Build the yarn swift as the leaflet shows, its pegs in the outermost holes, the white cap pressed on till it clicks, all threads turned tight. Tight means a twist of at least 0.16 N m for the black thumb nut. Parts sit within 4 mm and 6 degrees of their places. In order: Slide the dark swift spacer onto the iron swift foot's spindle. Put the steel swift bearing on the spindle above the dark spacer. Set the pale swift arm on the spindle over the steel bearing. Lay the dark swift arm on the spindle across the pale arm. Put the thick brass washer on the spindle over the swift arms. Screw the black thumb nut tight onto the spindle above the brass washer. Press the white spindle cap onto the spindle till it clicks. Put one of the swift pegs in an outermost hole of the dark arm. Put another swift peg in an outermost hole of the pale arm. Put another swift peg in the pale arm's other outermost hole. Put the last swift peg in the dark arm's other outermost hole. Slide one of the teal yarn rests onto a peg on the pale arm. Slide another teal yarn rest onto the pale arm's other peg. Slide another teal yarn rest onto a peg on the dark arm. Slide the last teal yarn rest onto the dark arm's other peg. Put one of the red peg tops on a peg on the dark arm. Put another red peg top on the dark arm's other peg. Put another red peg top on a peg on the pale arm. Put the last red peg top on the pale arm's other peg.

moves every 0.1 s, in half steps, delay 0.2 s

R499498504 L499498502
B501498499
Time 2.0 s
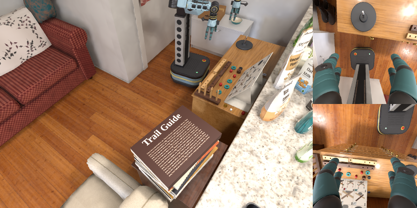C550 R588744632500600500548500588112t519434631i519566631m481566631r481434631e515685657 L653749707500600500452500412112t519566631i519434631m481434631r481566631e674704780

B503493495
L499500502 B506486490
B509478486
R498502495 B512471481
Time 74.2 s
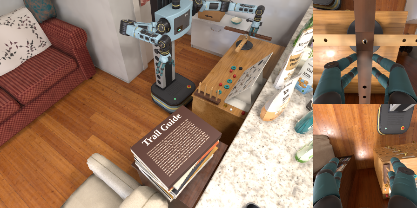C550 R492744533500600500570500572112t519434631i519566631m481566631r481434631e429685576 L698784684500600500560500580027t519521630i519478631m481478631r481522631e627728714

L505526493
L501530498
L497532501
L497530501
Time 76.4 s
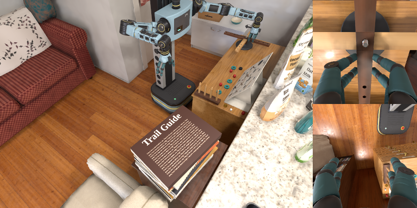C550 R492744533500600500570500572112t519434631i519566631m481566631r481434631e429685576 L699800683499600500560500580027t519522630i519478631m481478631r481522631e628733706

hold
hold
hold
L498500499t500488496i500520492m500520492r500481493
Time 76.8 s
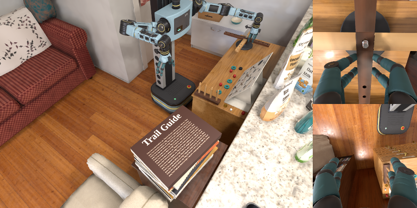C550 R492744533500600500570500572112t519434631i519566631m481566631r481434631e429685576 L699800683499600500559500581028t519522630i519478631m481478631r481522631e628733706

Lt500501500i500501500m500499500r500500501
Lt500502500i500498500m500498500r500502500
L497500501t500503500i500496500m500496500r500504500
L497500501t500505500i500494500m500495500r500505499
Lt500505500m500495500r500505499
Li500497500m500497500r500503500
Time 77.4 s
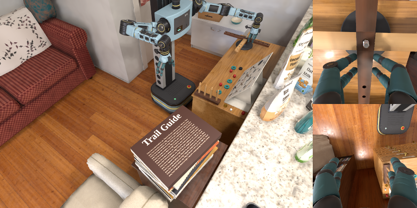C550 R492744533500600500570500572112t519434631i519566631m481566631r481434631e429685576 L699800683499600500559500581036t519526631i519474631m481474631r481526631e628733706

Lt500501500
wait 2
L497476501t500489501i500512500m500512500r500488500
L497452501500498500500e502478518
L494426504500490500500t500497500i500502500m500502500r500498500
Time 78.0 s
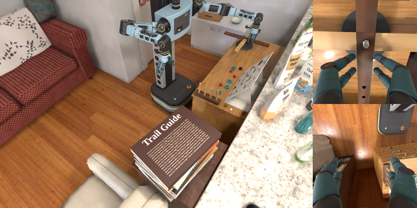C550 R492744533500600500570500572112t519434631i519566631m481566631r481434631e429685576 L699800683499600500559500581041t519529631i519472631m481471631r481529631e627733706

L487414508498480499500t500493498i500511497m500511497r500489497
L471412515498470499500t500492497i500512496m500512496r500488496
L456416523498464499500t500497500i500503500m500503500r500497500
L439430527500462500500t500495499i500508498m500508498r500492498
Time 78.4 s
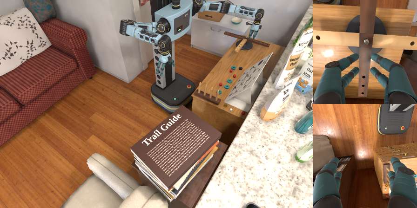C550 R492744533500600500570500572112t519434631i519566631m481566631r481434631e429685576 L698787683500600500553500585019t519518630i519483630m481483630r481517630e627727715

L426444529500460500500t500503502i500496502m500496502r500504502
L418464528497462501500t500502501i500496502m500496502
L417480524497466501500i500494502
L429494521499472504500r500503501
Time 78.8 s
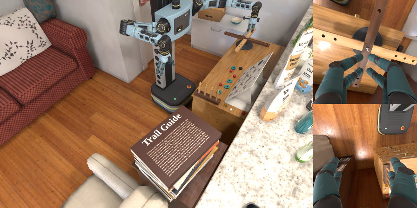C550 R492744533500600500570500572112t519434631i519566631m481566631r481434631e429685576 L687775688502600500531499595012t519515630i519488630m481487630r481513630e621721731

L443502516499478504500
L467506509
hold
L495500502499498502500
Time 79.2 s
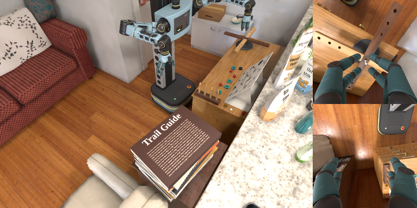C550 R492744533500600500570500572112t519434631i519566631m481566631r481434631e429685575 L675774692502600500514500599018t519517631i519483631m481484631r481517631e615714740

L497498501
hold
hold
B502495496
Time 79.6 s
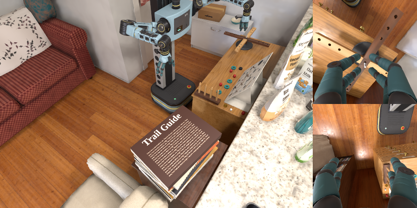C550 R492744533500600500570500572112t519434631i519566631m481566631r481434631e429685576 L674775692501600500513500599018t519517631i519483631m481483631r481517631e615714740

B505487489
B509477482
B513468475
B516460468
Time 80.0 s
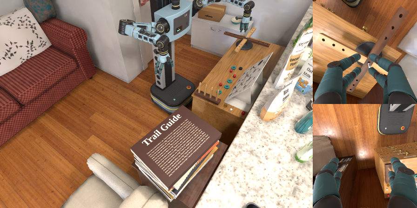C550 R486744529500600499572500570112t519434631i519566631m481566631r481434631e424685573 L673775683500600499516501599018t519517631i519483631m481483631r481517631e615714732

B518453463
B519447458
B521443454
B522439451
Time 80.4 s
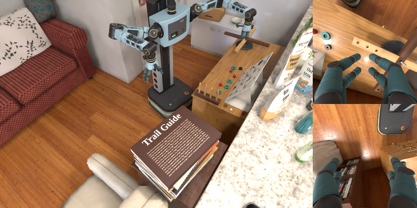C550 R462744512500600500579500561112t519434631i519566631m481566631r481434631e405685563 L665775644500600500527500596018t519517631i519483631m481483631r481517631e613714700

B523437450
B523436450
B523437451
B522440452
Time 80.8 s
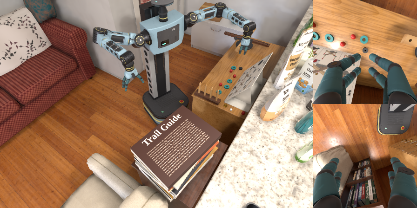C550 R427744495500600500587500549112t519434631i519566631m481566631r481434631e378685554 L647775595500600500541500591018t519517631i519483631m481483631r481517631e604714658

B521445455
B519450460
B516456465
B514463471
